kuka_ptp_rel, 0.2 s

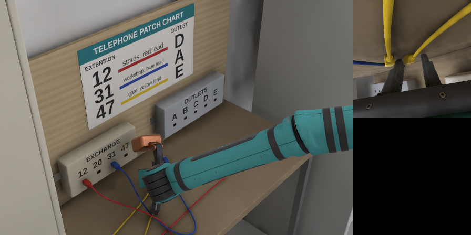R joints -44 12 110 -66 57 110, 698 375 19, 72 -37 -58, 45 89 0, 31. Camera -180 904 955, 67 -46 -58, -57 -82 0

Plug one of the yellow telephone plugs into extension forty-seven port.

PTP_REL {A1 0.01, A2 0.08, A3 -0.03, A4 0.05, A5 -0.01, A6 -0.07}
GRIP(0.0)
